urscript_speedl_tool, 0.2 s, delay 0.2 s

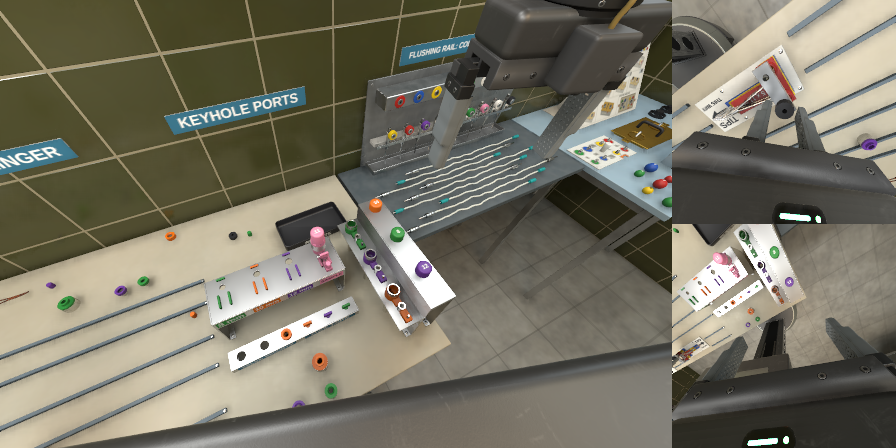R 164 167 228, 0 100 0, 99 0 14, 110. L -579 587 -122, 0 100 0, -95 0 32, 34. Base. Camera 689, 0 79 61, 100 0 0

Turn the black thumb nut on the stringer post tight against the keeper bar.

speedl(in_tool([0.000, 0.000, 0.000, 0.00, 0.00, 0.00]), a=5) # right
rq_move(0) # right
speedl(in_tool([0.002, -0.004, 0.001, 0.00, 0.01, -1.98]), a=5) # left
rq_move(177) # left
set_base([0.000, 0.000, 0.00])
